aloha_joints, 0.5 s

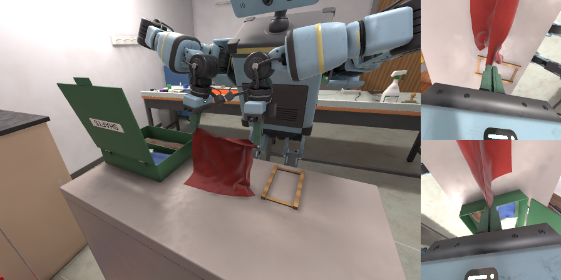R joints 143 35 -119 121 96 -81 -10, 432 -192 165, 9 -23 -97, 100 0 9, 2. L joints 132 17 -105 109 97 -79 0, 430 35 160, 9 5 -99, -100 1 -9, 2. Torso joints 418. Base. Camera 943 169 420, -78 -45 -44, -48 88 -5
[2.309, 0.297, -1.834, 1.911, 1.692, -1.372, -0.007, 0.02, 2.495, 0.609, -2.071, 2.107, 1.677, -1.410, -0.170, 0.02, 0.418, 0.000, 0.000, 0.000]

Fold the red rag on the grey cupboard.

[2.287, 0.290, -1.874, 1.999, 1.638, -1.326, 0.093, 0.00, 2.461, 0.616, -2.098, 2.200, 1.613, -1.379, -0.069, 0.00, 0.418, 0.000, 0.000, 0.000]
